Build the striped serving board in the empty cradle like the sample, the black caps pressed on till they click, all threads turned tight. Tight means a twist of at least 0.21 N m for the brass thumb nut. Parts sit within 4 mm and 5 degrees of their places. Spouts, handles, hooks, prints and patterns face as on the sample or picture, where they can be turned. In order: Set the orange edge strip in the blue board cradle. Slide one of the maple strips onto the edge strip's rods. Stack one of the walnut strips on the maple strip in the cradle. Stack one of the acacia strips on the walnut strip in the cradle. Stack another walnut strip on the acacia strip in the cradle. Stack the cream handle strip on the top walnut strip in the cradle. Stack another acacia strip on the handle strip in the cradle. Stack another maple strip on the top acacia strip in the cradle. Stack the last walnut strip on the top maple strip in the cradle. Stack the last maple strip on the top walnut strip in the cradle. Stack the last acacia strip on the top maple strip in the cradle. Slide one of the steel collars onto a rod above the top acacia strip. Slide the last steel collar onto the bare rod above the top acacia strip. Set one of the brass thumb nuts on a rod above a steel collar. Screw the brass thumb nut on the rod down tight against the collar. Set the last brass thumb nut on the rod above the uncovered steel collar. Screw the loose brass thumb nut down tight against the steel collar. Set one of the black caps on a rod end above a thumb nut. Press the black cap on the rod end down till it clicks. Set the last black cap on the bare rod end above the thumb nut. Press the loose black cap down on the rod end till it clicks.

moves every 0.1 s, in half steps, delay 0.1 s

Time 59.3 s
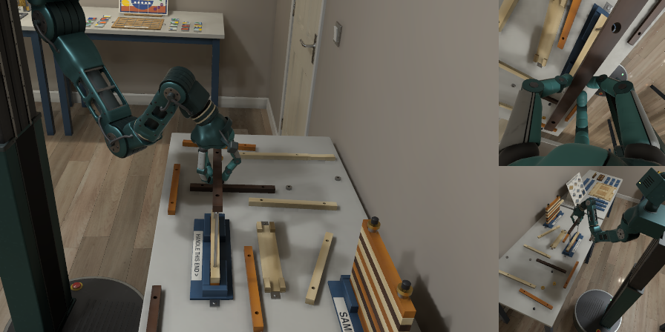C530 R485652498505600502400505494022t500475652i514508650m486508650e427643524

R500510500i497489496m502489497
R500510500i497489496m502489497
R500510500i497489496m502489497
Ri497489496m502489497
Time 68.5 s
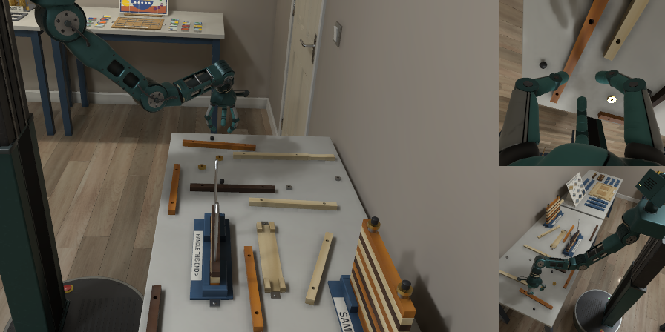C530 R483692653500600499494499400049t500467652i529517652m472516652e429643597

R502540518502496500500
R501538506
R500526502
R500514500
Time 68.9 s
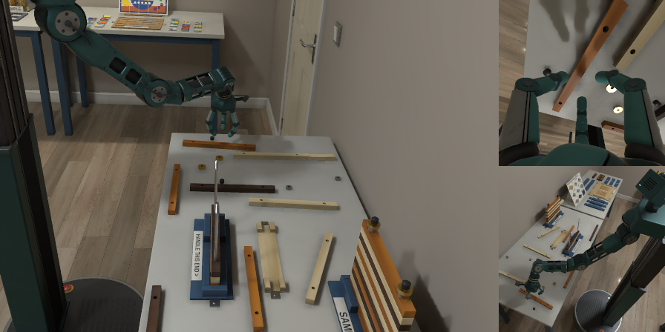C530 R483700657500600500497500400049t500467652i529517652m472516652e430640600

hold
hold
hold
R500512498
R500526498
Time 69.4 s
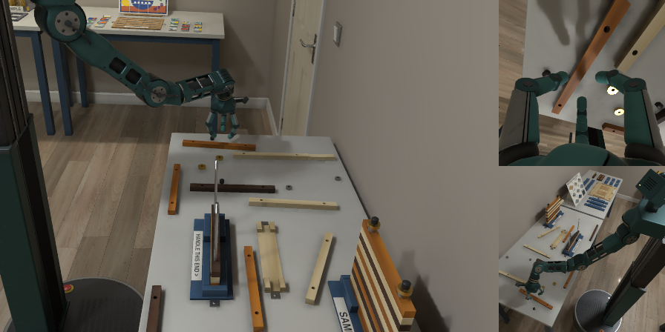C530 R483701657500600500497500400049t500467652i529517652m472516652e430640600

R500536498
R502540498
R502534498
R500526500
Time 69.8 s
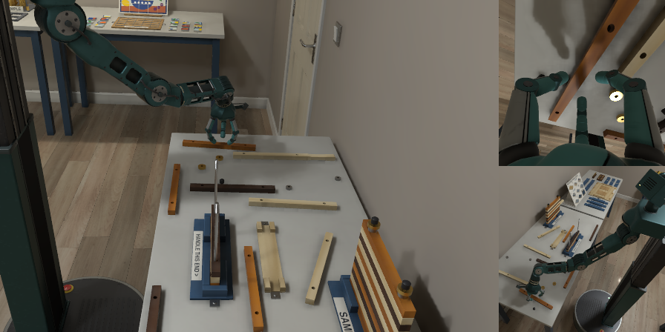C530 R483708657500600500497500400049t500467652i529517652m472516652e431639600

R500520500
R500516500
R500508500
hold
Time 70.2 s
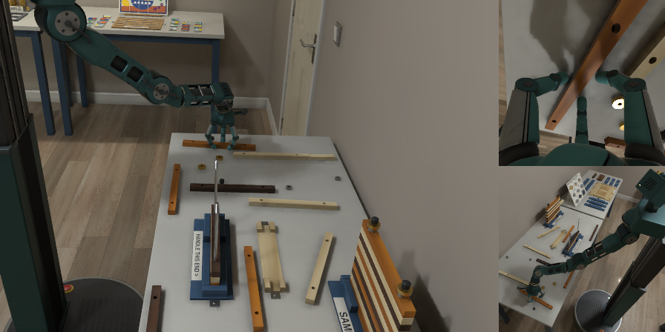C530 R483713656500600500497500400049t500467652i529517652m472516652e432637601

hold
Rt500503500i498499500m502499500
Rt500508500i493496500m507496500
Rt500512500i490494500m510494500
Rt500512500i490494500m510494500
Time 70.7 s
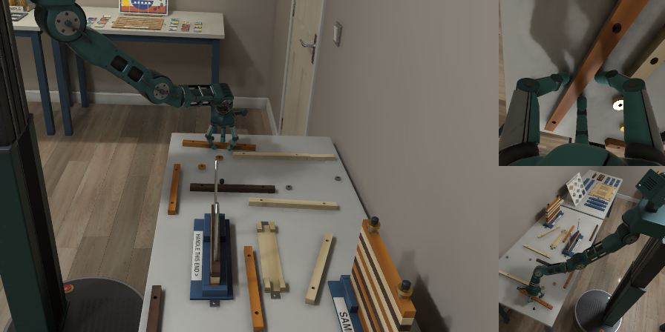C530 R483713657500600500497500400044t500470653i527516652m474515652e432637601

Rt500505500i495497500m504497500
Rt500504497i495497497m505497497
Rt500510494i488493493m512493493
Rt500514492i484491490m516491490
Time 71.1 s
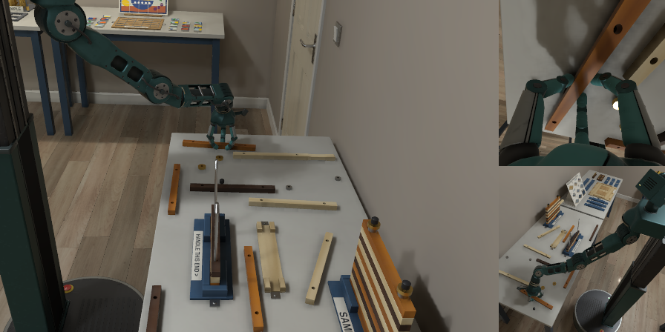C530 R483713656500600500497500400030t500476653i520512653m480512653e432637601

R500498500
R500488500t500517493i487493494m513492494
R500476500i488493494m512493494
R501460492500502500500
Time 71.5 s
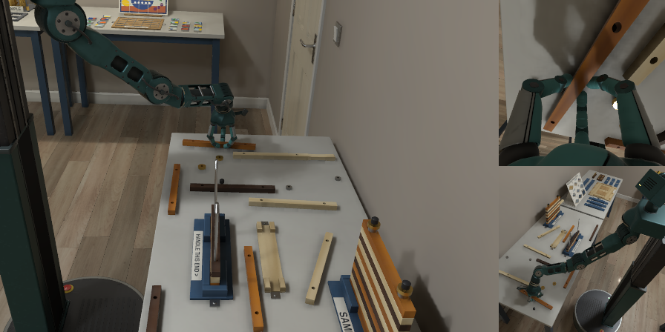C530 R483713657500600500497500400022t500475652i514508649m486508649e431638601

R502450478500506500500
R502444456500512500500
R503442435500520500500
R505440415500526500500
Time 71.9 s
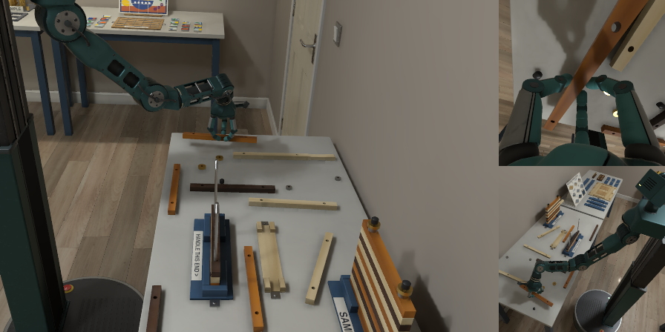C530 R484702652500600500492500400021t500474653i513508649m487508649e428644596

R506440401500530500500
R507442395498532500500
R507444395498532500500
R507446393500532498500
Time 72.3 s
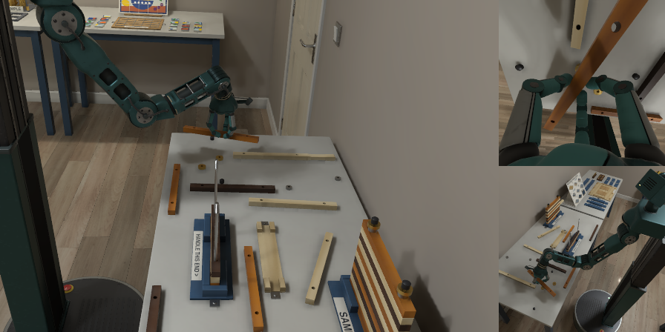C530 R485688628501600500468501405021t500474653i513508649m487508649e422652582

R507446393500532498500
R507446393500532500500
R509446393500532500500
R509448391500532500500
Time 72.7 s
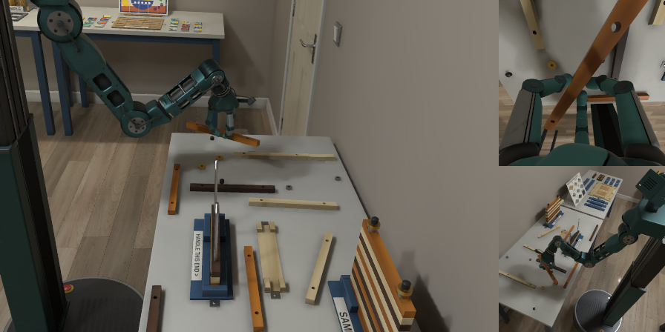C530 R486676604503600501446502416021t500474653i513508649m487507649e422655573

R507448391500532498500
R507448391500532498500
R507448391500532498500
R507450389502530498500
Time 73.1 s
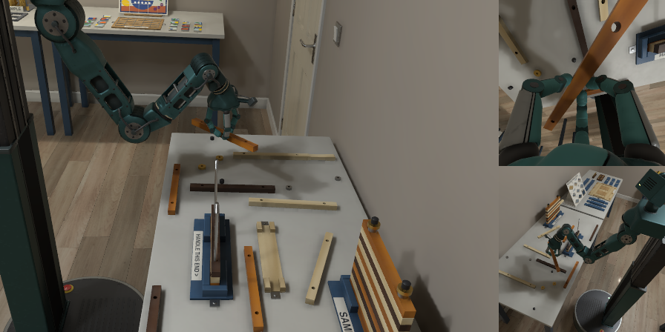C530 R487666583504600501429504430021t500474653i513508649m487507649e424654566

R507452389502530496500
R505454389502530496500
R503458387501530494500
R503460387501530492500
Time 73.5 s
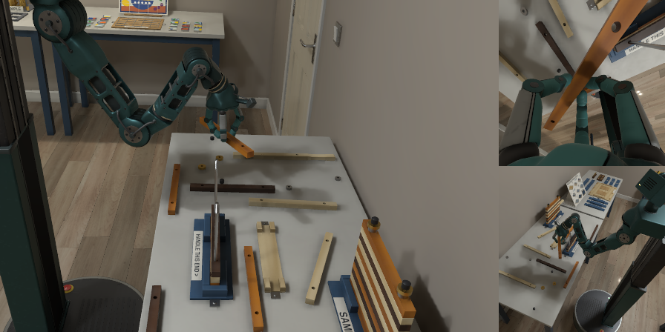C530 R488656559507600502415507448021t500474653i513508649m487507649e428651555

R498464386501530492500
R496466386503528494500
R492470386503526494500
R488474385502526496500
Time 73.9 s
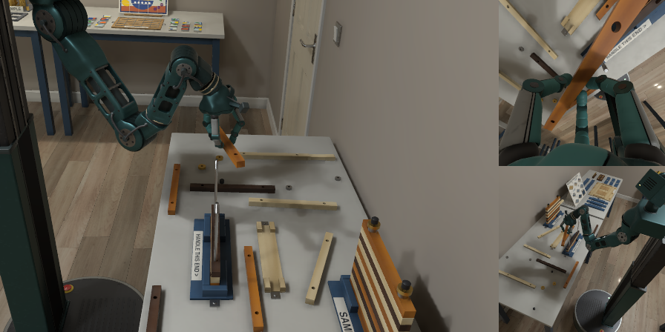C530 R487647533513599502406513469021t500474653i513508649m487507649e429647542

R484476387502524500500
R482484397501520506500
R481494409499516510500
R483510431499512512500
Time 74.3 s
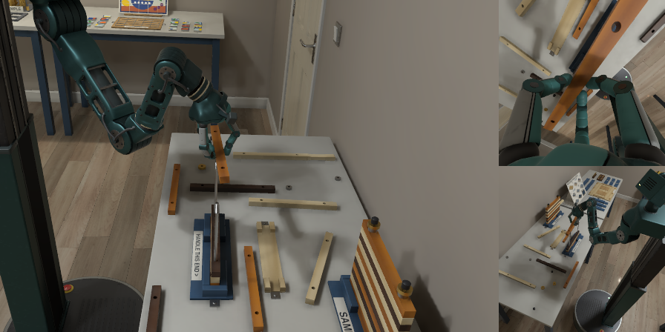C530 R484643509514599502402514487021t500474653i513508649m487507649e428642528

R487524451499508512500
R493528475499504508500
R499524494
R500514502498500500500
